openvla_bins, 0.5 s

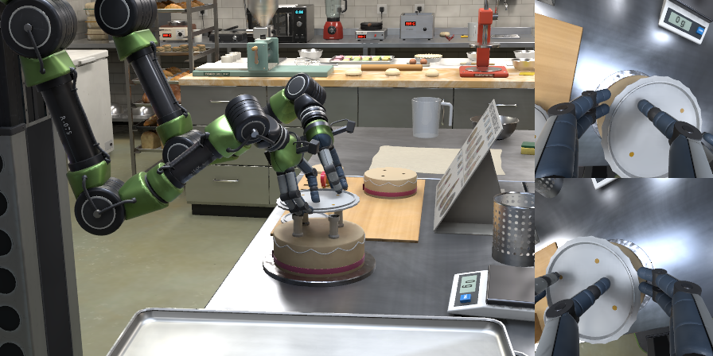R 87 50 1698, 42 88 24, -45 43 -78, 37, tips 0 -27 145, 12 27 146, -12 28 147. L 158 17 1821, 35 94 1, -13 6 -99, 37, tips 0 28 146, 12 -26 147, -12 -27 147. Base. Camera 656, -2 -97 -26

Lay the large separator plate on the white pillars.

128 137 130 128 128 128 45 128 128 128 128 128 128 128 127 128 128 137 130 128 129 128 45 128 128 128 128 128 128 128 128 128 128 128 128
